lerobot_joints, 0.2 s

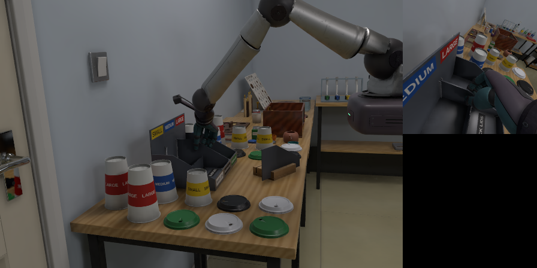R joints -23 65 -24 79 -34 38 141, 663 -47 84, 33 -4 -94, -6 -100 2, 0, tips 13 39 125, 21 53 125, 3 53 124, -12 66 122, -28 68 109. Torso joints 762. Base. Camera 229 1168 427, 31 -92 -22, -95 -31 -5
{"j1.pos": -23.1, "j2.pos": 64.5, "j3.pos": -23.8, "j4.pos": 78.9, "j5.pos": -34.3, "j6.pos": 38.3, "j7.pos": 140.5, "grip.pos": 0, "thumb_x.pos": 13.2, "thumb_y.pos": 38.9, "thumb_z.pos": 124.6, "index_x.pos": 20.5, "index_y.pos": 52.7, "index_z.pos": 124.8, "middle_x.pos": 2.8, "middle_y.pos": 53.5, "middle_z.pos": 124.0, "ring_x.pos": -12.5, "ring_y.pos": 66.2, "ring_z.pos": 121.8, "little_x.pos": -27.6, "little_y.pos": 67.8, "little_z.pos": 109.2, "t1.pos": 762.3, "forward.pos": 0.0, "left.pos": 0.0, "turn_left.pos": 0.0}

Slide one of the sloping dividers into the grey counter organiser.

{"j1.pos": -23.1, "j2.pos": 64.6, "j3.pos": -23.8, "j4.pos": 78.9, "j5.pos": -34.3, "j6.pos": 38.3, "j7.pos": 140.6, "grip.pos": 1, "thumb_x.pos": 13.2, "thumb_y.pos": 38.9, "thumb_z.pos": 123.6, "index_x.pos": 21.5, "index_y.pos": 53.7, "index_z.pos": 123.9, "middle_x.pos": 3.8, "middle_y.pos": 54.5, "middle_z.pos": 124.0, "ring_x.pos": -12.5, "ring_y.pos": 66.4, "ring_z.pos": 121.8, "little_x.pos": -27.5, "little_y.pos": 67.7, "little_z.pos": 109.2, "t1.pos": 762.3, "forward.pos": -0.1, "left.pos": 0.0, "turn_left.pos": 0.0}
